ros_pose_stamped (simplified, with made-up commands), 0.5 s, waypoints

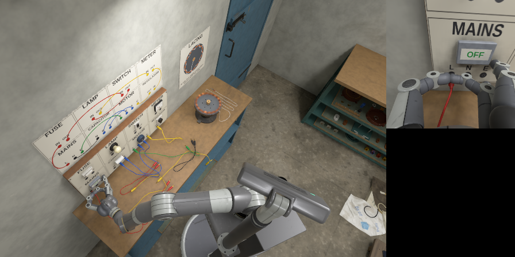R 471 693 949, 86 49 -14, 49 -87 0, 0, tips 0 -11 156, 30 98 175, 0 6 157, -30 94 176. Base. Camera -119 443 2381, 47 -26 -85, -38 -92 7
pose: {position: {x: 0.4708, y: 0.6931, z: 0.9492}, orientation: {x: -0.732, y: -0.191, z: -0.632, w: 0.168}}
gripper: {position: 0.0000}
thumb: {thumb_x: 0.0000, thumb_y: -0.0110, thumb_z: 0.1562}
index: {index_x: 0.0303, index_y: 0.0976, index_z: 0.1746}
middle: {middle_x: 0.0000, middle_y: 0.0058, middle_z: 0.1570}
ring: {ring_x: -0.0303, ring_y: 0.0943, ring_z: 0.1764}
base: {forward: 0.0000, left: 0.0000, turn_left: 0.000}

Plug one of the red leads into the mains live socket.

pose: {position: {x: 0.4614, y: 0.6869, z: 0.9452}, orientation: {x: -0.738, y: -0.200, z: -0.621, w: 0.172}}
gripper: {position: 0.0125}
thumb: {thumb_x: 0.0000, thumb_y: -0.0191, thumb_z: 0.1583}
index: {index_x: 0.0303, index_y: 0.1217, index_z: 0.1592}
middle: {middle_x: 0.0000, middle_y: 0.0170, middle_z: 0.1602}
ring: {ring_x: -0.0303, ring_y: 0.1249, ring_z: 0.1570}
base: {forward: 0.0002, left: 0.0000, turn_left: -0.001}
